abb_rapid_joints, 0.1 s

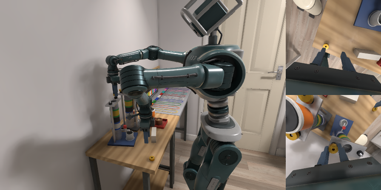R joints 101 15 -104 63 -76 85 -167, 572 -88 303, 1 0 -100, -55 83 -1, 28. L joints 95 26 -127 116 79 -56 91, 346 102 115, -1 0 -100, 1 -100 0, 50. Torso joints 484. Base. Camera 209 846 608, 18 -93 -31, -98 -18 -5
T_ROB_R: MoveAbsJ [101.1,14.9,-104.3,63.1,-75.7,84.7,-167.3], vmax, fine, tool0;
T_ROB_R: g_MoveTo 28.1;
T_ROB_L: MoveAbsJ [94.9,26.4,-127.1,115.5,78.8,-56.4,91.2], vmax, fine, tool0;
T_ROB_L: g_MoveTo 50.0;
Set_torso [483.9];
Set_base [0.0,0.0,0.0];

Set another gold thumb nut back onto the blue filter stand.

T_ROB_R: MoveAbsJ [101.4,14.7,-105.3,63.0,-74.9,84.1,-167.6], vmax, fine, tool0;
T_ROB_R: g_MoveTo 17.9;
T_ROB_L: MoveAbsJ [87.4,30.7,-126.0,116.0,70.1,-57.8,101.5], vmax, fine, tool0;
Set_torso [481.8];
Set_base [-0.1,0.0,0.0];
